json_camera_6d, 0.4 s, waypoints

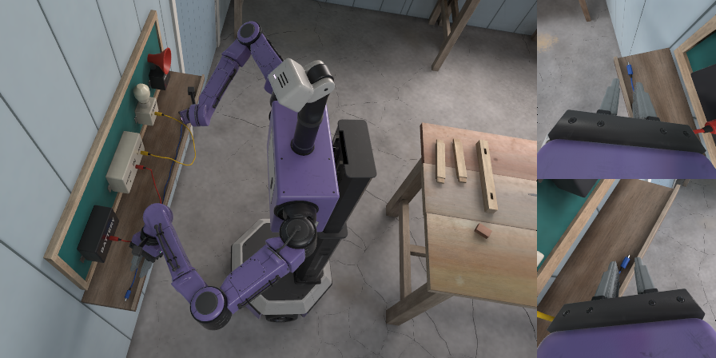R -324 -266 1674, -39 -19 90, 88 -38 29, 30. L -409 287 1319, -39 84 38, -85 -49 21, 27. Base. Camera 1417, 8 -49 -87
{"right": {"position": [-0.324, -0.266, 1.674], "rotation": [-0.291, -0.905, -0.311, 0.876, -0.383, 0.295], "gripper": 0.030}, "left": {"position": [-0.409, 0.287, 1.319], "rotation": [-0.362, 0.240, -0.901, -0.845, -0.492, 0.208], "gripper": 0.027}, "base": [0.000, 0.000, 0.000]}

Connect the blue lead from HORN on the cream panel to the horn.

{"right": {"position": [-0.328, -0.248, 1.689], "rotation": [-0.222, -0.931, -0.291, 0.921, -0.298, 0.250], "gripper": 0.030}, "left": {"position": [-0.437, 0.328, 1.347], "rotation": [-0.306, 0.269, -0.913, -0.888, -0.427, 0.171], "gripper": 0.027}, "base": [0.000, 0.000, 0.000]}
